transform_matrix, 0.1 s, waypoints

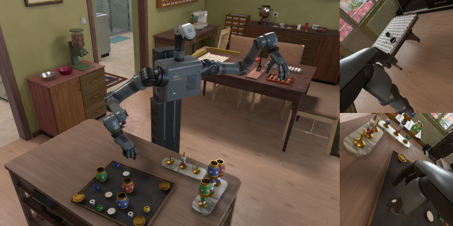R 337 -473 100, 1 1 -100, 91 40 1, 24, tips 17 19 124, 26 74 125, 6 44 75, -13 40 66. L 422 462 445, 0 0 -100, -100 0 0, 96, tips 17 13 122, 29 -106 123, 6 -107 125, -18 -107 121. Camera 1442 -857 1020, -76 43 -49, 49 87 2
right matrix: -0.404 0.915 0.010 0.337 0.915 0.404 0.011 -0.473 0.006 0.014 -1.000 0.100; gripper: 0.024; thumb: 0.017 0.019 0.124; index: 0.026 0.074 0.125; middle: 0.006 0.044 0.075; ring: -0.013 0.040 0.066
left matrix: 0.000 -1.000 -0.001 0.422 -1.000 0.000 -0.001 0.462 0.001 0.001 -1.000 0.445; gripper: 0.096; thumb: 0.017 0.013 0.122; index: 0.029 -0.106 0.123; middle: 0.006 -0.107 0.125; ring: -0.018 -0.107 0.121

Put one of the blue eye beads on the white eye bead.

right matrix: -0.419 0.908 0.007 0.293 0.908 0.419 0.008 -0.517 0.004 0.010 -1.000 0.077; gripper: 0.023; thumb: 0.016 0.019 0.124; middle: 0.006 0.044 0.074; ring: -0.013 0.041 0.065
left matrix: 0.003 -1.000 0.000 0.423 -1.000 -0.003 0.000 0.462 0.000 0.000 -1.000 0.445
